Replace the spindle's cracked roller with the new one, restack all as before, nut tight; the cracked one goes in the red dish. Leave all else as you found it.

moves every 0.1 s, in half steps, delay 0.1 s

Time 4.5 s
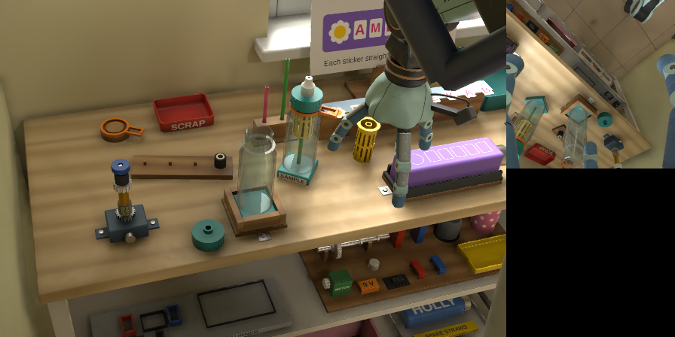C541 R558658436500600500417500444142t500418647i571541647m429541647e582547368

hold
B504500500
B514502500
B527503500
B540505500
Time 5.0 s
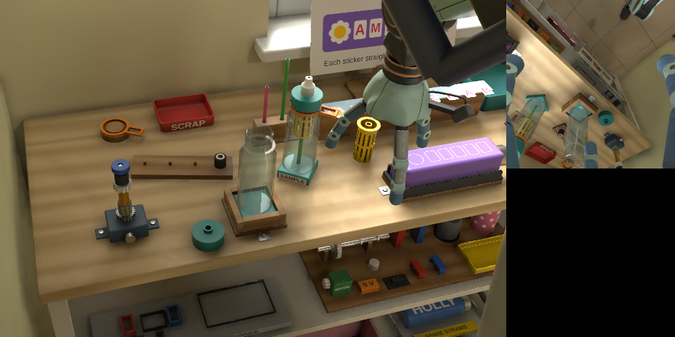C541 R555657440500600500417500444142t500418647i571541647m429541647e578547372

B550506500
B558506500
B561506500
B560507500
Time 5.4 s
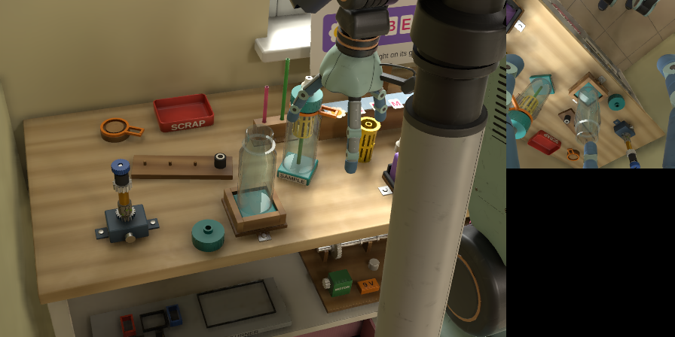C541 R541658456500600500417500444142t500418647i571541647m429541647e567547386

B557507500
B551506500
B542505500
B530503500
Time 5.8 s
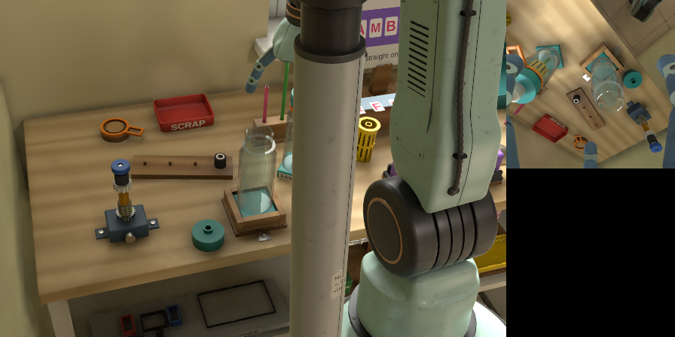C541 R525658475500600500417500444142t500418647i571541647m429541647e551547405

B516501500
hold
hold
hold
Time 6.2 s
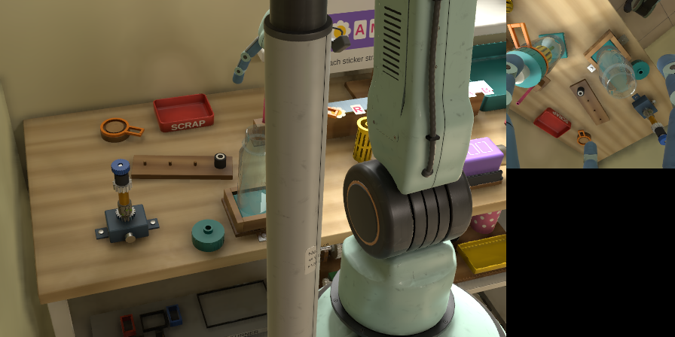C541 R522658480500600500417500444142t500418647i571541647m429541647e545547412

hold
hold
hold
hold
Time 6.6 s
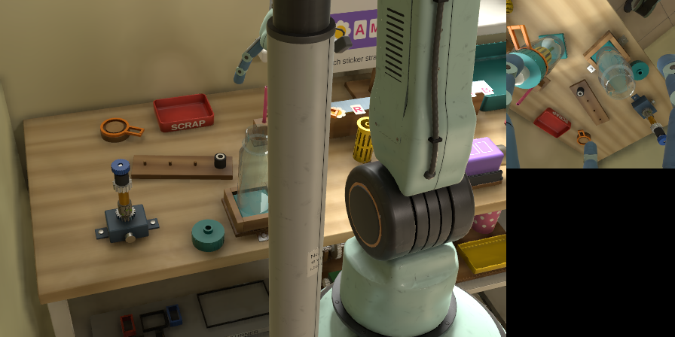C541 R522658479500600500417500444142t500418647i571541647m429541647e545547411

R482502494500506500500t500504500i496498500m504498500
R459506488500512500500t500512500i490494500m510494500
R432508480500518500500i490494500m510494500
R414510474500522500500t500510499i491495499m509495499
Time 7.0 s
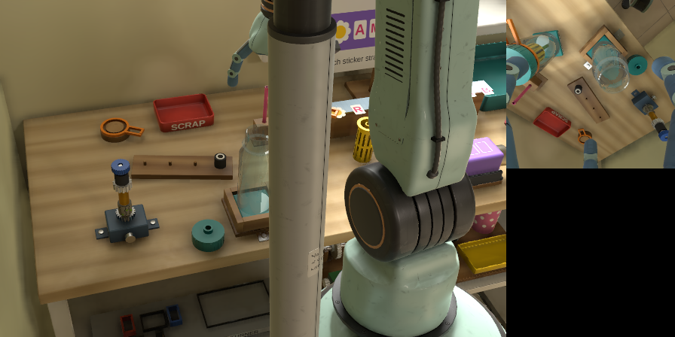C541 R514659477501600500413500451128t500428647i562536647m438536647e544547412

R404512471500524500500t500507500i491495500m509495500
R402512469499526502500t500506500i490495500m510495500
R401512471500528503500t500505500i490494500m510494500
R401512471500528503500t500506500i490494500m510494500
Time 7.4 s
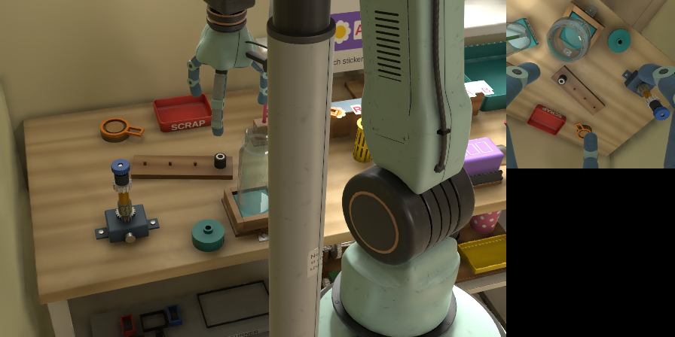C541 R495661471501600500406501467109t500435647i553531647m447531647e540548415

R401512471500526503500t500507500i490494500m510494500
R402514469499526502500t500508500i490494500m510494500
R399514470499526502500t500508500i490494500m510494500
R401514471500526503500t500509500i490494500m510494500
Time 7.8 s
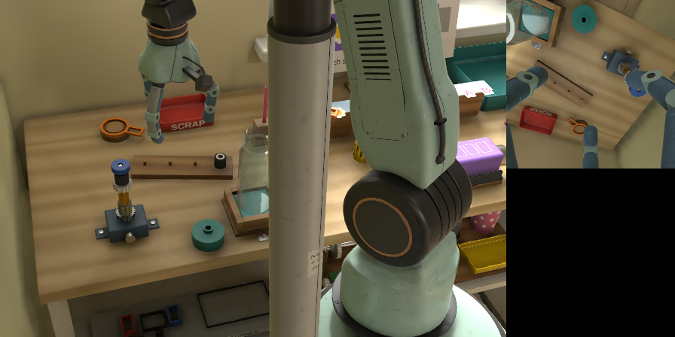C541 R471664464501600500401501489082t500445647i540523647m460523647e527553420

R410520473500528503500t500509500i490494500m510494500
R423526475499526502500t500509500i495497500m505497500
R451532485499520502500t500512500i495497500m505497500
R478534496500514503500t500512500i496498500m504498500
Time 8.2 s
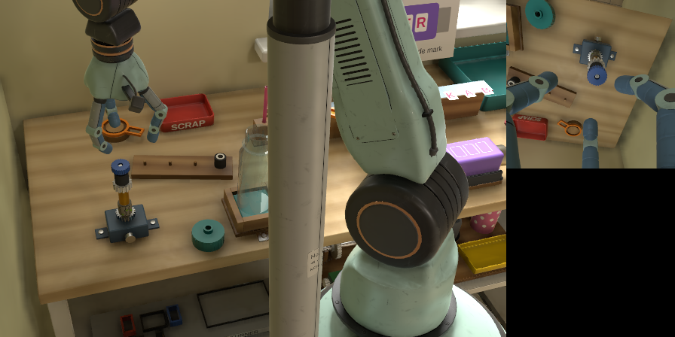C541 R456669459501600500400501506064t500454647i532518647m468518647e518557422

R496522499500508503500t500505500i498499500m502499500
R500508500t500510497i484491494m516491494
Rt500504500i499499500m501499500
Rt500511498i488493496m512493496
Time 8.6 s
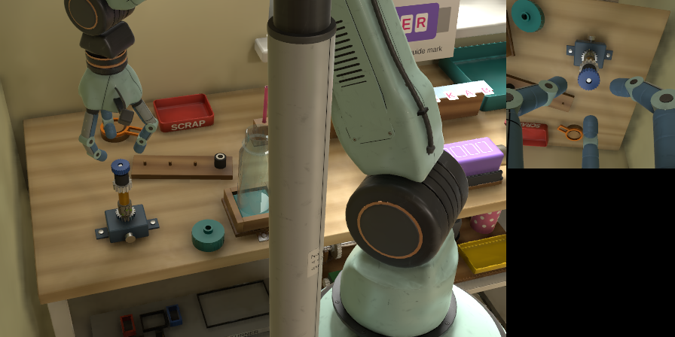C541 R454672459500600500401500511043t500466646i524514645m476514645e515559424

R500502500500504500500t500500501i507504502m493504502
R502514497500530500500
R504528495500560500500
R505534496498582499500
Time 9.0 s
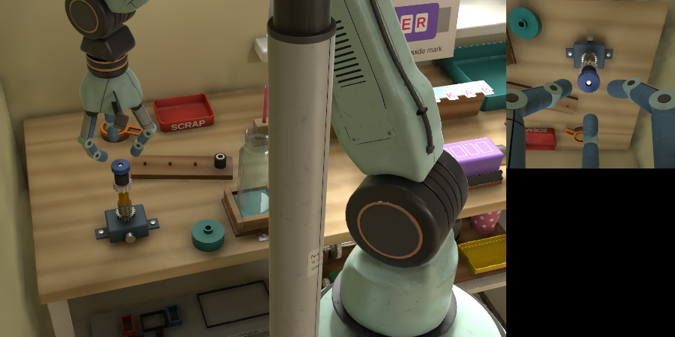C541 R454675459500600500403500526046t500468646i527515646m473515646e514559424

R505532496499596502500
R502526497499600502500
R501520498500598500500
R500514500500590500500
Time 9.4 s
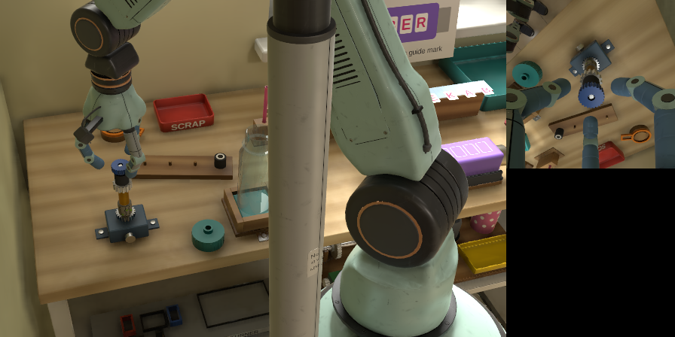C541 R455681458500600500443500582050t500468646i529516646m471516646e512561425

R500510500500574500500
R500504500500544500500
hold
R500500500
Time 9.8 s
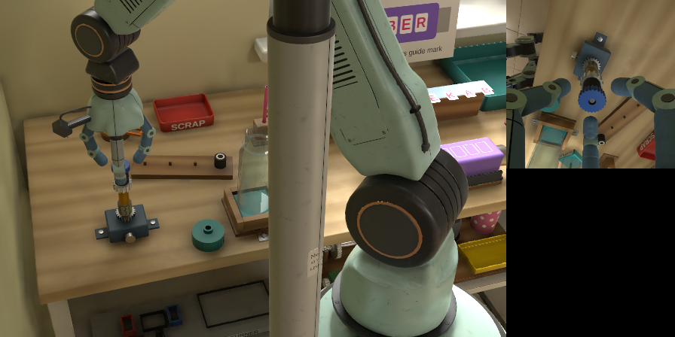C541 R455683458500600500485500599050t500468646i529516646m471516646e511562426

hold
Rt500504500i496498500m504498500
R499504502
R498508503t500504500
Rt500504500i496498500m504498500
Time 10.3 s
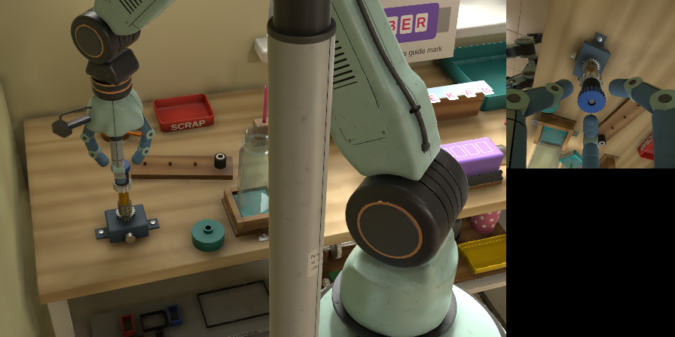C541 R455684458500600500484500599042t500471646i525515646m475515646e510562426

Rt500504500
Rt500504500i497498500m503498500
Rt500504500i497498500m503498500
Rt500504500i497498500m503498500
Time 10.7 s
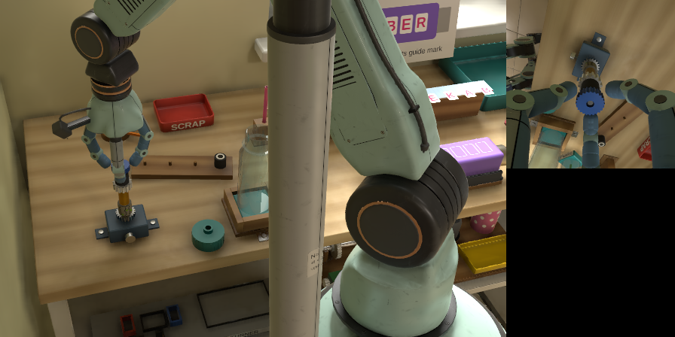C541 R455684459500600500484500599035t500475646i523513646m477513646e510562426

Rt500504500i497498500m503498500
Rt500504500i497498500m504498500
Rt500502500i496498500
Rt500499500m504498500
Ri496498500m499500500
Rt500505498i495497498m506497498
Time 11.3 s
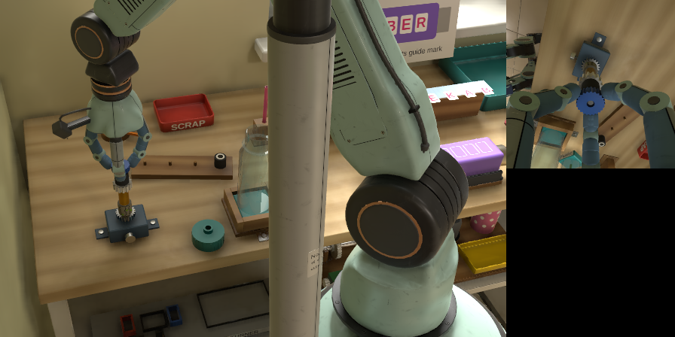C541 R455684459500600500484500599027t500478647i518510647m481511647e510562426

Rt500514495i485491492m516491492
Rt500517493i482490489m520489489
R502500501500498500500t500515493
R502500501500490500500i483490490
R500500500500482500500t500516492i481488488m521489488
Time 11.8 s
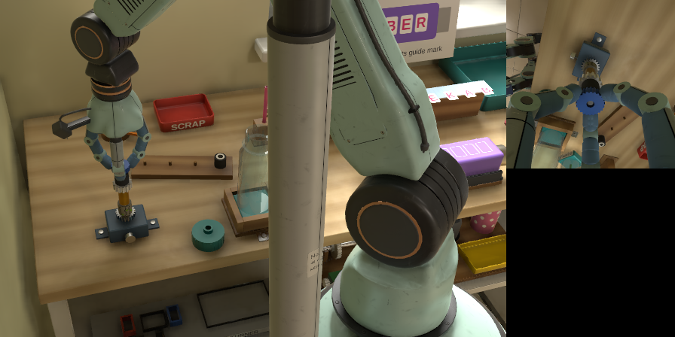C541 R455684459500600500483500599023t500481646i516510646m482510646e510562426

R500500500500480500500t500518491i478486486m523488486
R502500501500480500500t500520489i477484484m526487483
R502500501500480500500
R502498501500480500500m528489484
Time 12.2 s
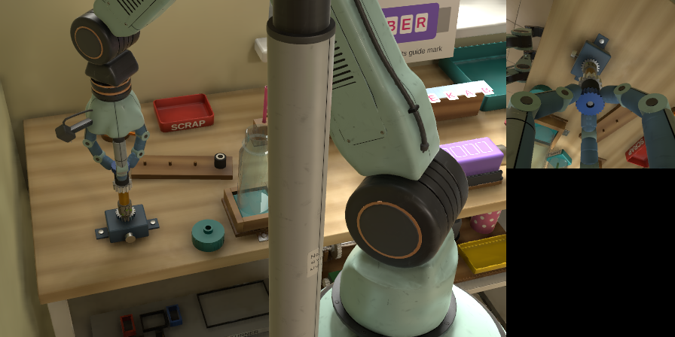C541 R455684458500600500471500596023t500481646i515511646m481508646e510562426

R502498501500482500500i479482485m528490484
R502500501500482500500
R502500501500484500500i480480485m529492484
R500498500500484500500
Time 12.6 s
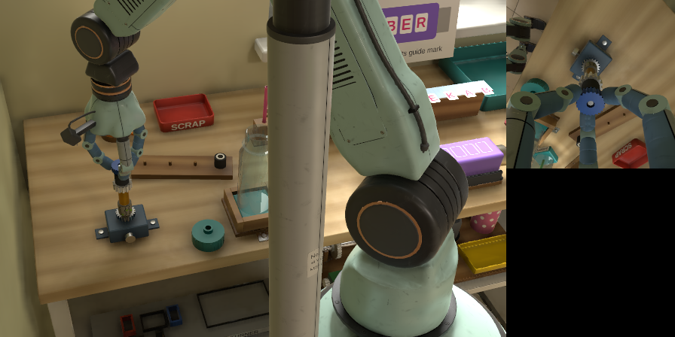C541 R455684458500600500457500590023t500481646i514513646m481506646e510562427

R499498502500484500500i481478484m529494484
R499500502500486500500
R500500500500486500500i481477483m529495484
R500498500500486500500
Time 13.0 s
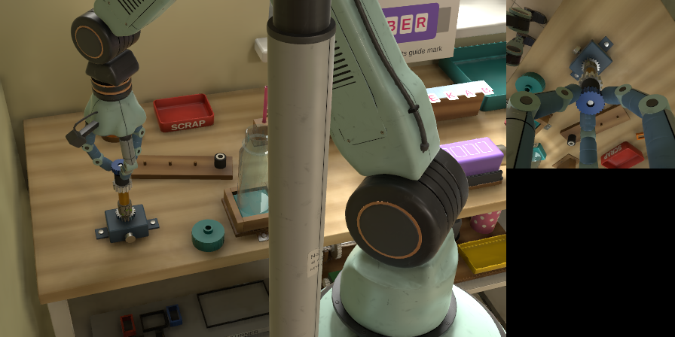C541 R455684459500600500448500586023t500481646i515512646m482507646e510562427

R500498500500486500500
R500500500500486500500
Ri481478484m529495484
hold
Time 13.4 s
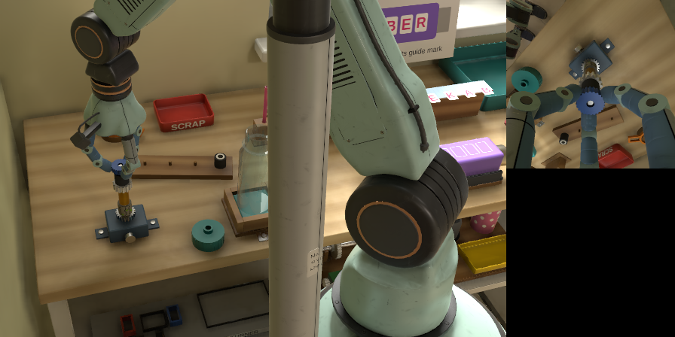C541 R455684459500600499441500580022t500481646i515512645m482508646e510562427

hold
R500498500500486500500t500518492i486479488m526498487
R500498500502474501500t500515493i488480490m524499489
R500500500502464501500t500514494i490480491m522501491
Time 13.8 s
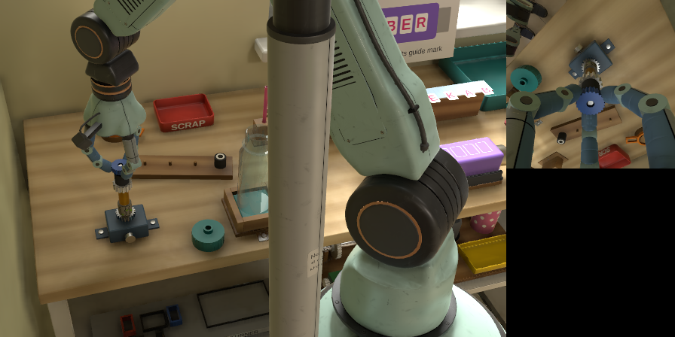C541 R455684459500600499438501578022t500481646i515511646m482508646e510562427

R500500500500452500500t500513494i491482492m520500492
R500500500500428500500i491484492m518499492
R498500499500408500500t500512494i489488492m514496493
R497500498500400500500t500512495i486493493m510493495
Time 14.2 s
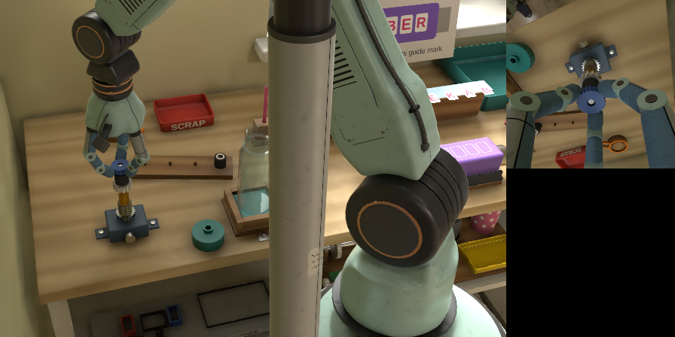C541 R455684459500600500413500550024t500481646i521505646m488515645e511562427

R497500498500398500500t500511495i485494493m508492495
R500498497500398500500i485494493
R500500497500398500500
R500500497502398501500m510493495
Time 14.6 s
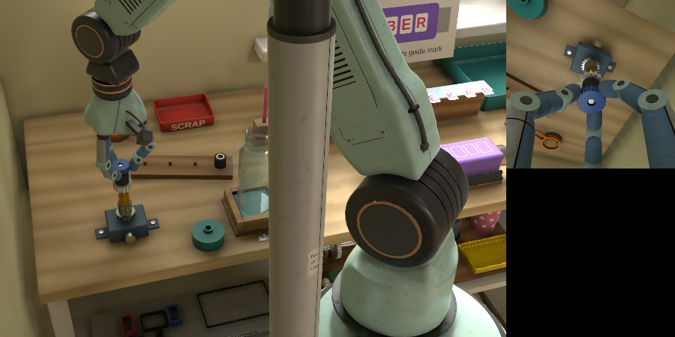C541 R455684459500600499403500477024t500481646i520507646m486513646e510562427

R500500497502398501500
R500500497500398500500i486493493
R500500500501398498500
R500500500500398500500
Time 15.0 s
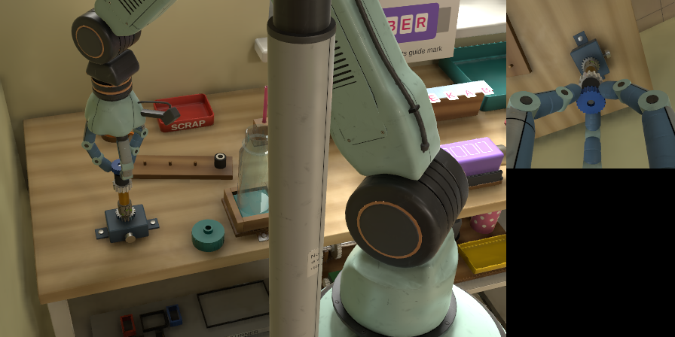C541 R455684459500600500446500416023t500480646i519508646m485512646e510562426

R501500498500398500500i487493494m510493495
R500500500500398500500
R500498500500398500500
R500500500500398500500i486493493m511493494
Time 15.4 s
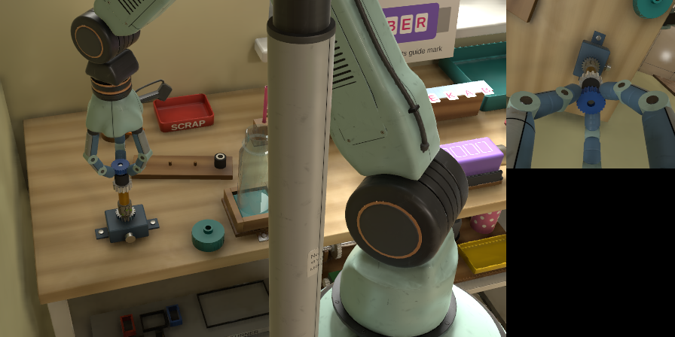C541 R455684459500600500520500402023t500481646i518509646m484512646e510562427

R500500500502404501500
R500500500502440501500
R500500500500478500500
Rt501509497i488494495m509493496
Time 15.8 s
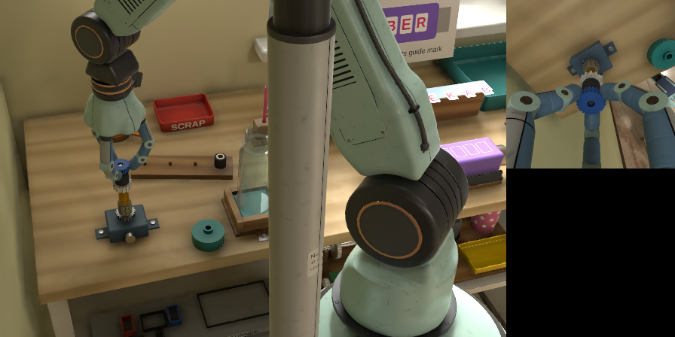C541 R455684459500600500574500433023t500481646i518509646m484511646e510562426

Rt501507497i490496496m506495497
Rt501505498i493497497m505496498
R500500500500502500500t500502499i497499499m502499499
R500498500500512500500t500499500i501500500m500501500
R500498500500548500500t500497500i503501500m498502500
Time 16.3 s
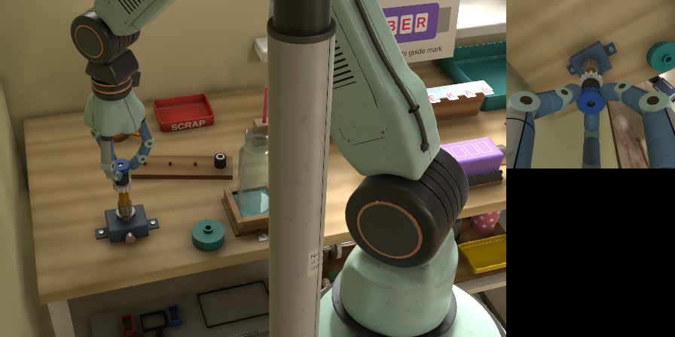C541 R455683459500600500573500431026t500480646i519510646m483512647e510562426

R500500500500586500500t500496500i503502500m497502500
R500500500500604500500
R500500500500608500500
R500500500500608500500t500499500i501501500m498500500
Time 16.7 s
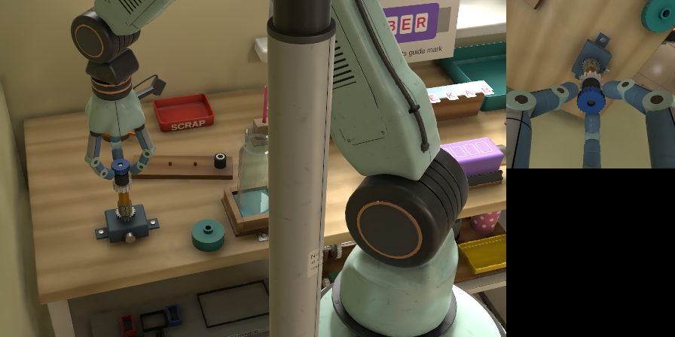C541 R455683459500600500510500400033t500476646i521512646m480514647e511562426

R500500500500608500500t500499500i501501500m498499500
R500500500500608500500t500499500
R500500500498608499500t500499500
R500500500498608499500t500499500
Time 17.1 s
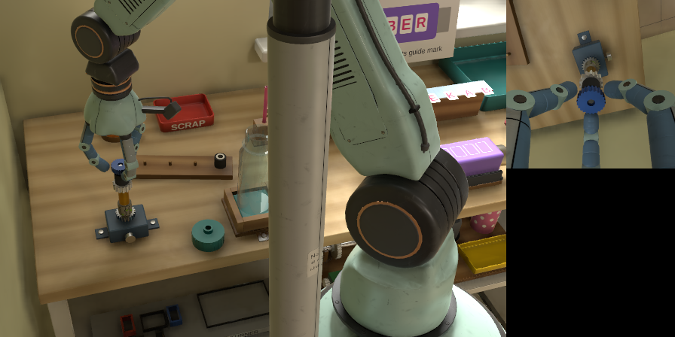C541 R455683459500600500442500418034t500475646i522512646m478513647e511562426

R500500500500608500500
R500500500500610500500
R500500500500610500500
R500500500500608500500
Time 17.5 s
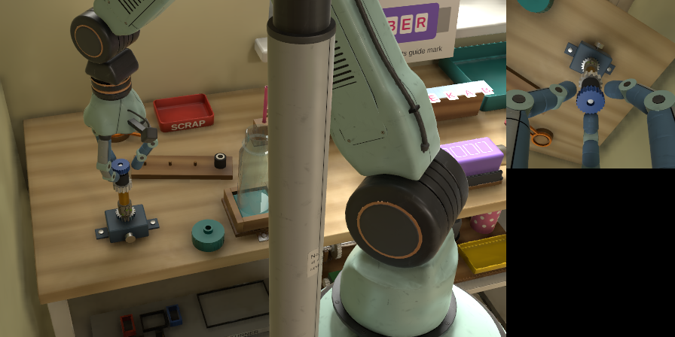C541 R455683459500600500401500486035t500474646i522512646m478513647e511562426

R500500500500608500500
R500500500500608500500
R500500500500608500500
R500500500499608502500
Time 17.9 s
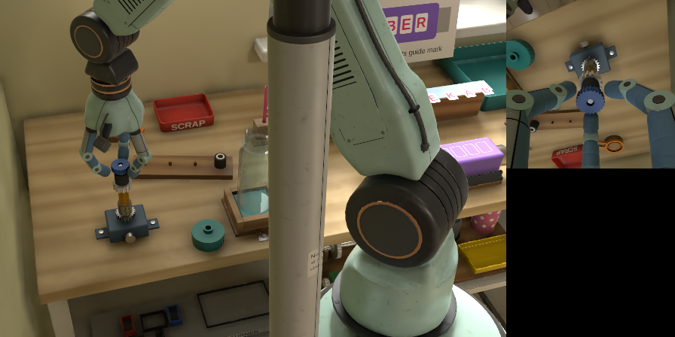C541 R455683459500600500422500562035t500474646i522512646m478513647e510562426

R500500500499608502500
R500500500500608500500
R500500500500610500500
R500500500500608500500
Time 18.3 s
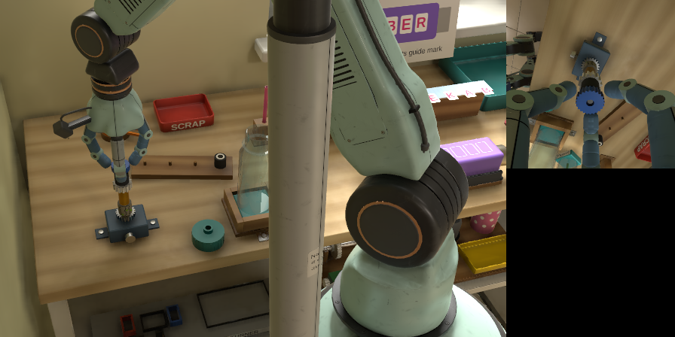C541 R455683459500600500492500600035t500474646i522512646m478513647e511562426

R500500500500608500500
R500500500500608500500
R500500500500608500500
R500500500500608500500
